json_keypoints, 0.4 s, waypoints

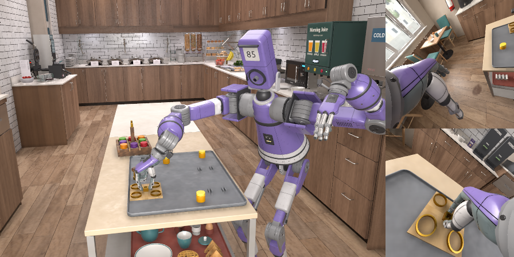R 705 -213 28, 0 0 -100, 76 -65 0, 10, tips 15 29 124, 15 63 126, 7 44 74, -10 40 66. L 388 392 300, 0 0 -100, -100 0 0, 96, tips 15 12 123, 21 -106 124, 4 -106 125, -13 -107 122. Base. Camera 1536 770 632, -73 -63 -27, -65 76 -2
{"right": {"points": [705.2, -212.9, 147.8, 693.6, -203.3, 27.9, 716.1, -222.4, 27.8], "thumb": [14.8, 28.8, 124.3], "index": [15.0, 63.0, 126.3], "middle": [6.7, 43.6, 73.7], "ring": [-9.8, 40.0, 66.0]}, "left": {"points": [388.4, 391.8, 420.1, 330.4, 391.8, 300.1, 446.4, 391.8, 300.1], "thumb": [15.0, 12.0, 123.1], "index": [21.1, -105.7, 124.2], "middle": [4.0, -106.2, 125.3], "ring": [-12.5, -106.9, 121.5]}, "base": [0.0, 0.0, 0.000]}

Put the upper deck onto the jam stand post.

{"right": {"points": [704.1, -214.9, 165.7, 696.0, -208.4, 45.8, 711.2, -221.4, 45.7], "thumb": [16.2, 41.8, 120.3], "index": [17.1, 48.8, 121.3], "middle": [6.7, 43.6, 70.7], "ring": [-9.8, 40.1, 62.1]}, "left": {"points": [388.3, 391.7, 420.0, 330.3, 391.7, 300.0, 446.3, 391.7, 300.1]}, "base": [-0.1, -0.1, 0.000]}
